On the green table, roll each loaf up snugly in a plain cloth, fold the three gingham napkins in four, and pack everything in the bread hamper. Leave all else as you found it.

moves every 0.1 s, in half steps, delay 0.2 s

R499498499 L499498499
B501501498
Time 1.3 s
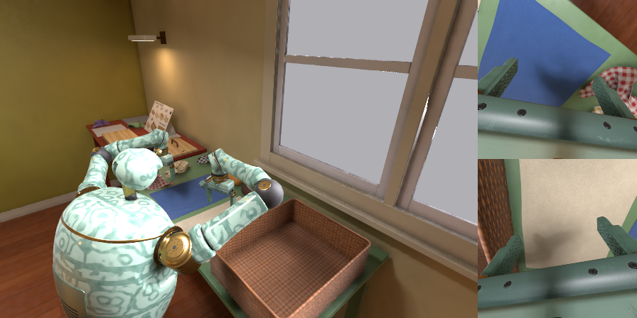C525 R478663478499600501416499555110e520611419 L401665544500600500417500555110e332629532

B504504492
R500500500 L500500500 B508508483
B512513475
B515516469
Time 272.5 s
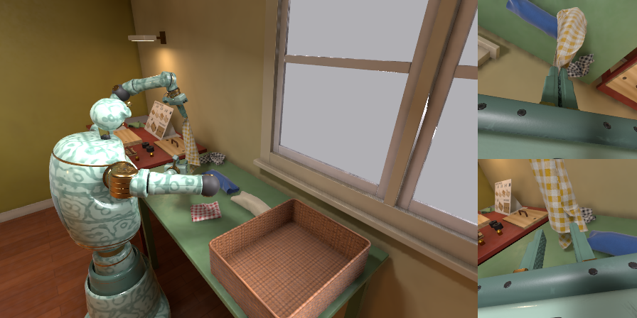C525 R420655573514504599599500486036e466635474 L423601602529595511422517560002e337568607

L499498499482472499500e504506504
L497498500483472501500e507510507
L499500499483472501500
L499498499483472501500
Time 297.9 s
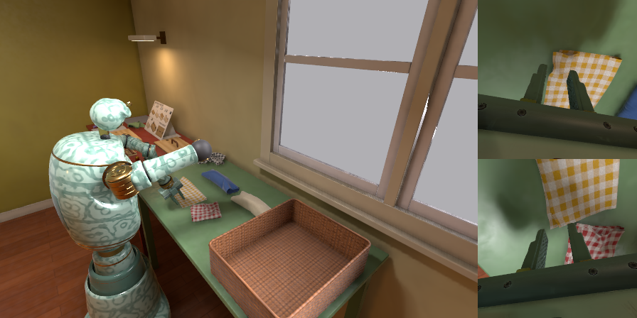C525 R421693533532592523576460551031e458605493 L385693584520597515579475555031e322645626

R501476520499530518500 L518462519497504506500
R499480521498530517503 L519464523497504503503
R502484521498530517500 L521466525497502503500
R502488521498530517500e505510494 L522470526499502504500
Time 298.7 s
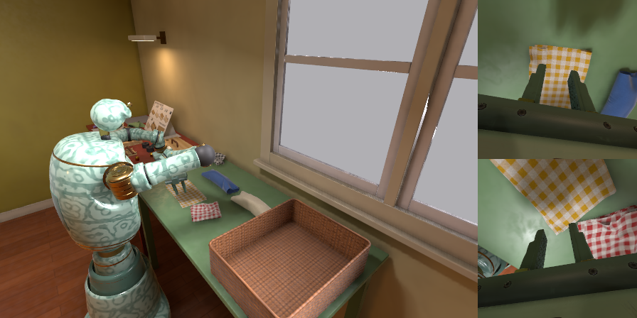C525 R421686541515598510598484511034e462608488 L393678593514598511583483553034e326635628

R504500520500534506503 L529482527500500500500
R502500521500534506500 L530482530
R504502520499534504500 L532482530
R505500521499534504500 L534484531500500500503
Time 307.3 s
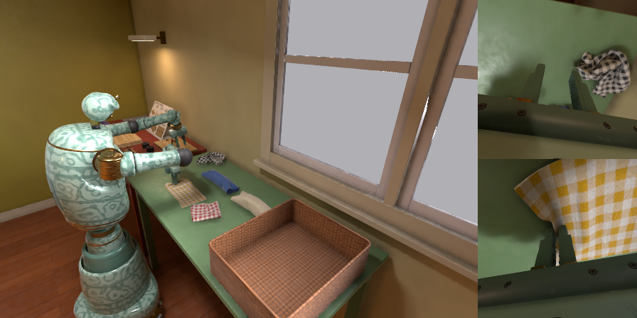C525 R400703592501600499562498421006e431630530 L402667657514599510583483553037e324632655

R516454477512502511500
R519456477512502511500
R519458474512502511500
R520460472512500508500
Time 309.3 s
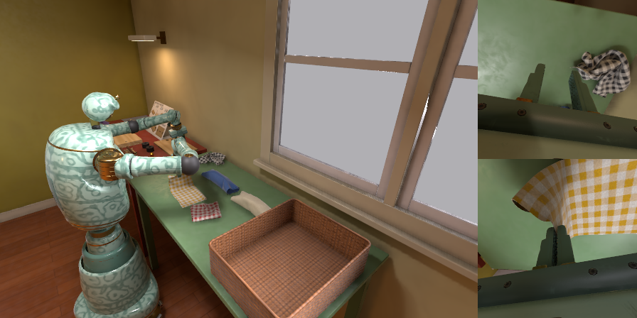C525 R410681578484597520558526423003e443624499 L402667657514599510583483553037e324631655

R532496456515506511500
R533502455516504512500
R531510455516502512500
R529518456518502513500
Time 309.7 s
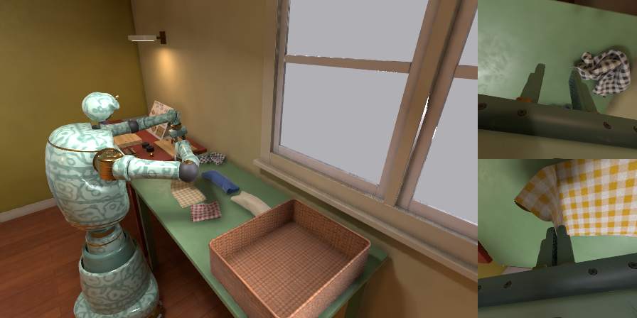C525 R416680571480594529554535424003e444627485 L402667657514599510583483553037e324631655

R526524456518502513500
R526528456516500512500
R525530461517500511500
R524534462517500511500
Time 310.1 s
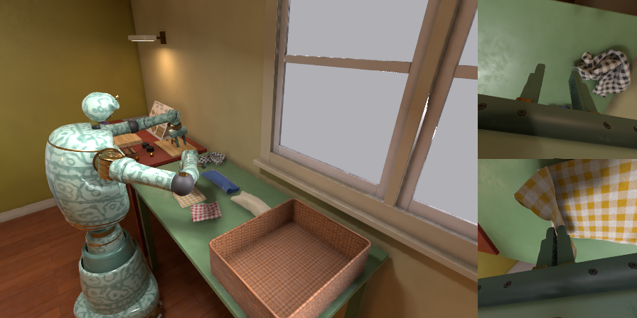C525 R423684562472587541549550428003e441632467 L402667657514599510583483553037e324631655

R523538464515500511500
R520542467513500509500
R519542471512500508500
R516536477509500505500
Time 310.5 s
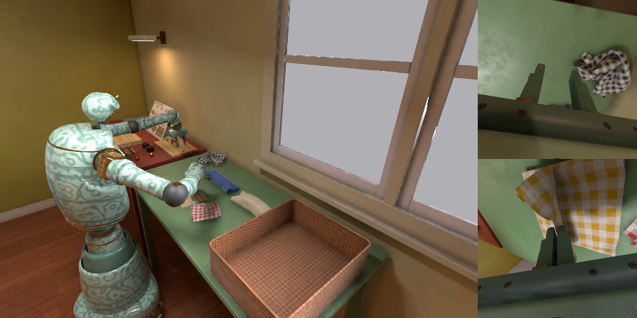C525 R429691553465579551544562435003e436635455 L402667657514599510583483553037e324631655

R509526484506500503500
R502512491
R500502497
hold
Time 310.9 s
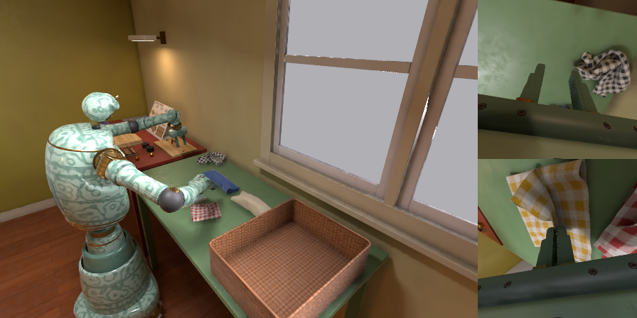C525 R432699549462573556542568440003e433638451 L402667657514599510583483553037e324631655

hold
hold
hold
R499498501
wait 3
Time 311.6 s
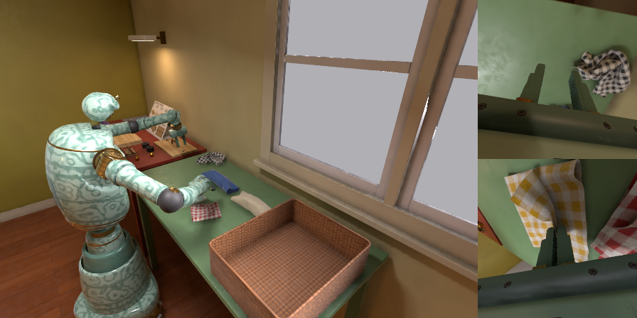C525 R432700548462573556542568440003e433638451 L402667657514599510583483553037e324631655

hold
R495494506500500500511
R489486512499502501538
R489482515
R493484507
R504484493499500499500
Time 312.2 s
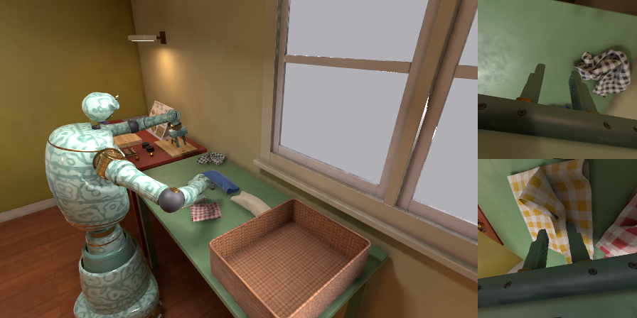C525 R431698550462573556541568440040e434638452 L402667657514599510583483553037e324631655

R516490477497500497500
R520494469497500497500
R520494469496500499500
R519492471493500496500
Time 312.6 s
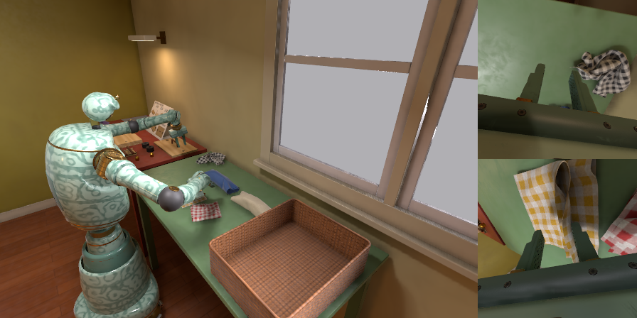C525 R432695549463575555542567438041e433636451 L402667657514599510583483553037e324631655

R516488474490500493500
R513480480484500488500
R511472485478498485500
R509468490477500484500
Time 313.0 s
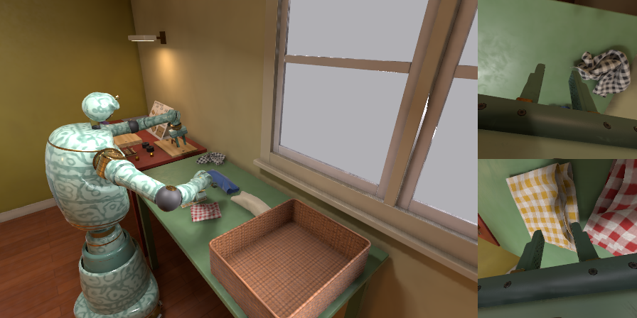C525 R436694542465578552543562435041e432633448 L402667657514599510583483553037e324631655

R507466493478500485500
R503464494481500488500
R501466496484500488500
R500472497487500491500
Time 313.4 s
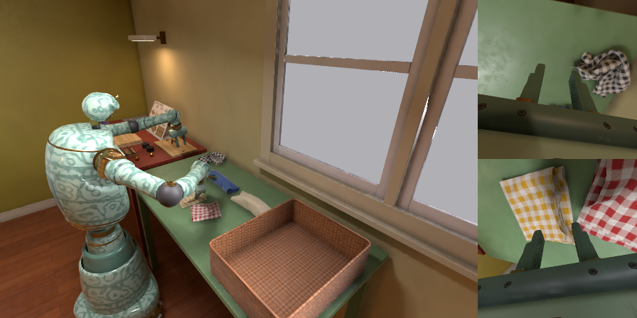C525 R438687540474589538550546426041e434629450 L402667657514599510583483553037e324631655

R500482500491500495500e508486512
R500490500e505488507
hold
hold
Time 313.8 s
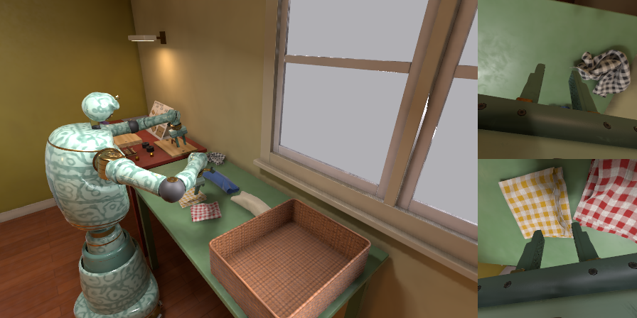C525 R439681539481594529552535422041e436626452 L402667657514599510583483553037e324631655

hold
R495494509506494500500 L500502500498492496500
R489490517513486498500 L503508500495484493500
R486484528520480499500 L506512500494478489500
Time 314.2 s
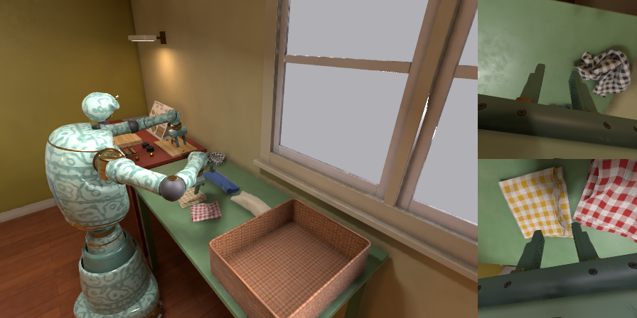C525 R438681539480594529552535422041e436626452 L402667657514598510583483553037e324631655

R484482532523478499500 L508516500494474486500
R483480533525476499500 L508516500494472486500
R484480535525476499497 L508514500494472486500
R484482535525476499500 L508514500494472486500
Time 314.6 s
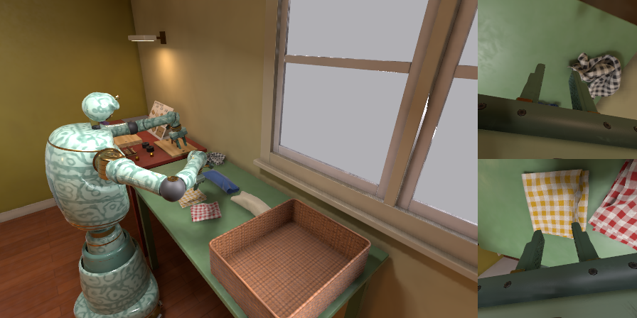C525 R436678545476589539564544437041e436626453 L403670657521597509570479568037e322634656

R483482536525476499500 L510514501494472486500
R486482536525476499500 L508514500494472486500
R487482537527476497500 L510514498494472486500
R486484536525476499500 L508514500492472488500
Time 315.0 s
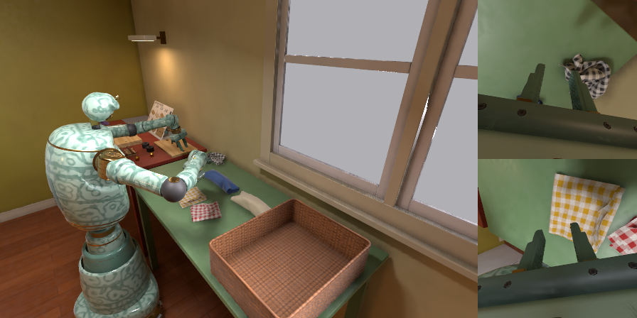C525 R432673553469581550574554459038e436628454 L406674657529595509552477582037e319637656

R486484536525476499497 L508512500492472485500
R486486536525476499497 L508512500492472485500
R486486539525476499500 L510512498494474486500
R486486539528480496500 L510512498492478488500
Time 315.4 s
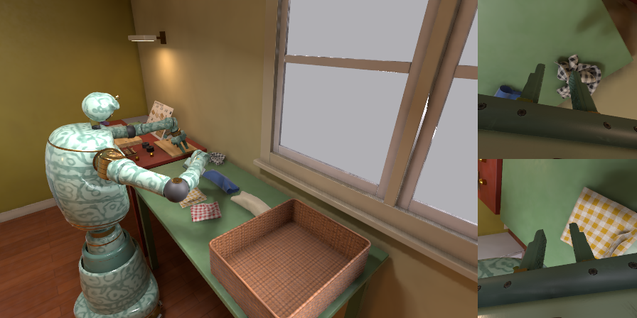C525 R430670561460571558580558485035e438631458 L408677657536593511531477593037e317641656

R489486539531486493500 L510512498492482488500
R487488537531488493500 L508512500494486489500
R489488539532490492500 L508512500495490490500
R489488542532490492500 L511512500494490489500
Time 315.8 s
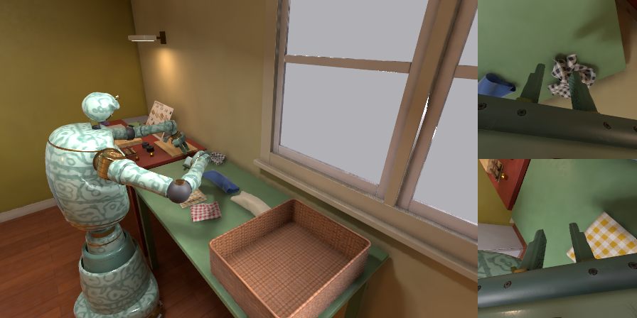C525 R427667570454559566583556508035e439635462 L410680657543590512513481597037e315644655

R489488542532490492500 L511512500494490489500
R488488540532490492500 L508510500494490489500
R490488540532490492497 L510510498493490490500
R492488541534490490500 L510510498493488490500
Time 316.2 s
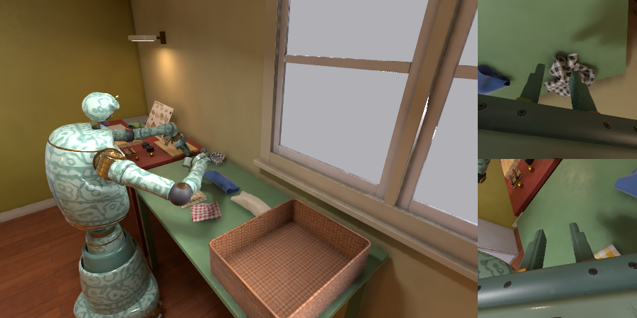C525 R425665579451545575585546527035e438641466 L413682657549587511504485599037e314647655

R491490543534492490500 L510510498494488489500
R491490543532492492500 L510510498494490489500
R491490543532490492500 L510508498494490489500
R492490544532490492500 L511510500494490489500
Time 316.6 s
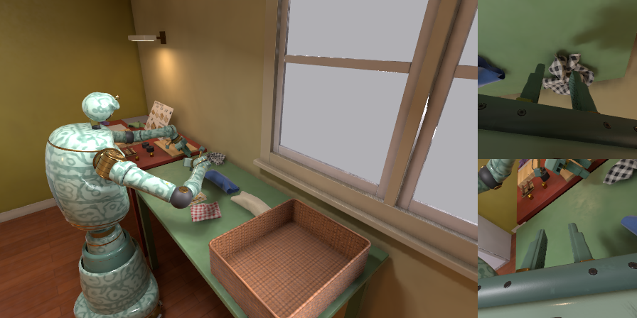C525 R423663588448530580585531543032e437649472 L415685657554583511495490599037e313650654

R491492546532490492500 L511510500494488489500
R491492546531490490500 L510508498493488490500
R492492544531490490500 L510506498494490489500
R496494534525492493500 L508506500497492492500
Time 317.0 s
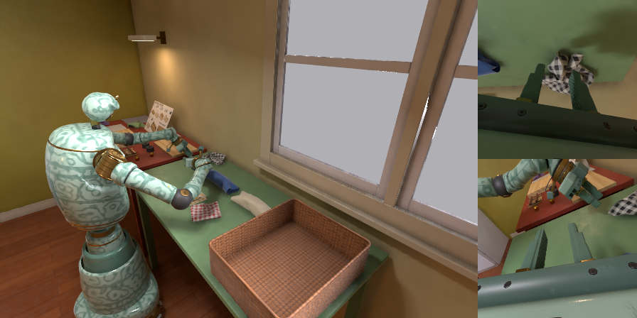C525 R421661598443514581582513555032e435657482 L417687657559580512486496599037e313653652

R497496524518496495500 L504506498497494494500
hold
R499498501
R499498499500500500500 L500498500
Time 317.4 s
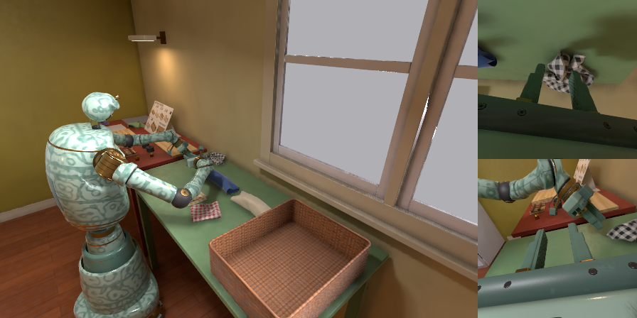C525 R421660605440503580580500560032e432663492 L419688657563577513480500598037e312655651

hold
L501500499
L506506500
L510516501500500500497
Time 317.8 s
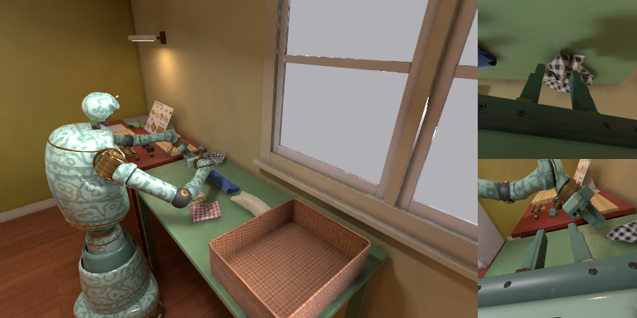C525 R421660605440503580580500560032e431663492 L419688657563577513480500598037e312655651

L517524502
L521528503
L523530505
L521528503500500500488
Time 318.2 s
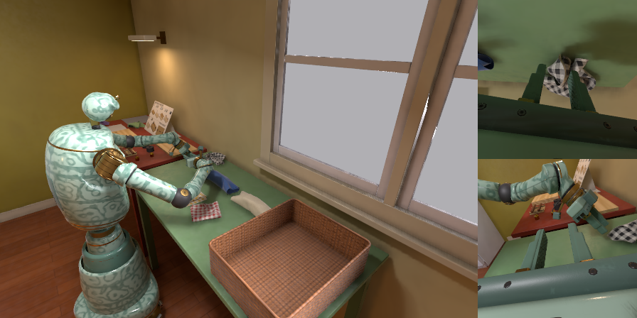C525 R421660605440503580580500560032e432663492 L422692657563577512480500598034e315657650

L517520502
L511512502
hold
L500500500
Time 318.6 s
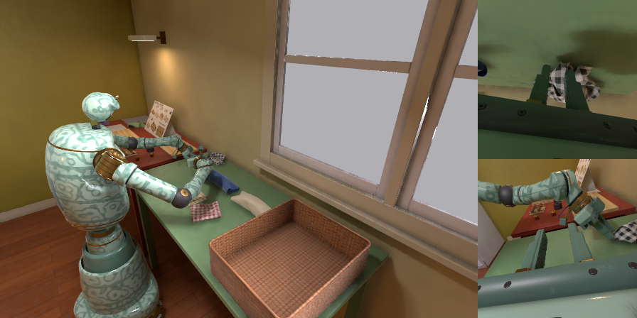C525 R421660605440503580580500560032e432663492 L427698658563577512480500598022e319658647

hold
hold
L499500499500500500478
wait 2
L500498500
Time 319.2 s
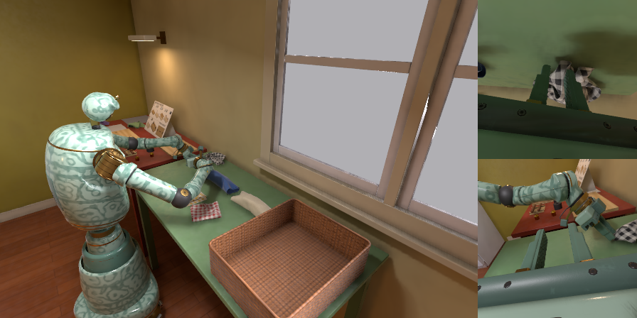C525 R421660605440503580580500560032e432663492 L427699658563577512480500598013e320659647

hold
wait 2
L494492497501500499510
L488486495501500499513
L484480496
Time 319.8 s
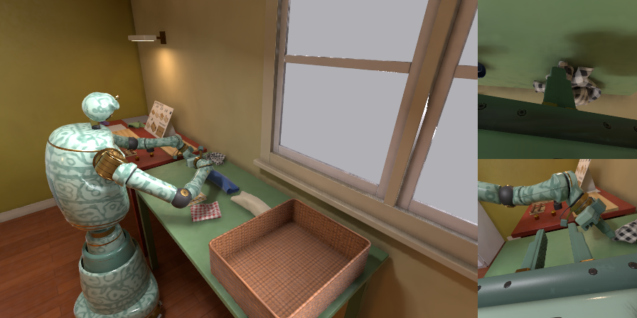C525 R421660605440503580580500560032e432663492 L427698658563577512480500598000e320659647

L481476497500500500523
L479474499
L480476501500500500510
L485482502
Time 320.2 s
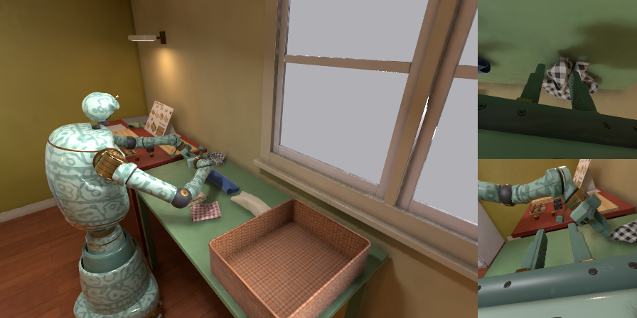C525 R421660605440503580580500560032e432663492 L423694657563576513480500598036e317658648

L489488500
L493494502
hold
hold
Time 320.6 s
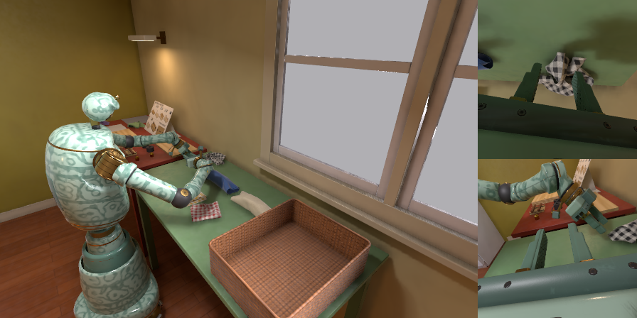C525 R421660605440503580580500560032e432663492 L420691658563576513480500598046e313657650

L500504503501504499500
L502512507500506497497
L502520510501508496500
L503524511500510494500
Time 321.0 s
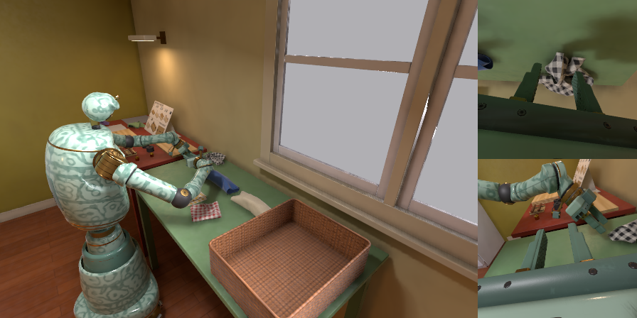C525 R421660605440503580580500560032e432663492 L420692659564576512482499598046e313657650

L507524510500510494500
L512524508501506496497
L517524505501504499500
L519520503
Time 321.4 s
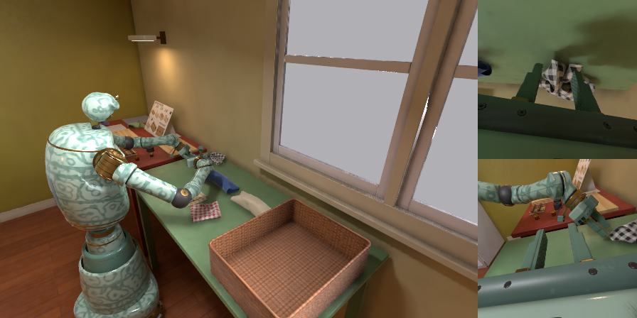C525 R421660605440503580580500560032e432663492 L422697661567573508489500599040e312658650

L517514499
L511508500
L504504498
hold
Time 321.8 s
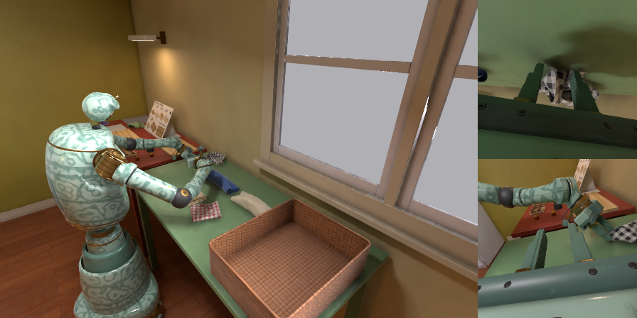C525 R421660605440503580580500560032e432663492 L426701661568573507490500599040e316660647

hold
L500498500
L500498500500500500460
hold
hold
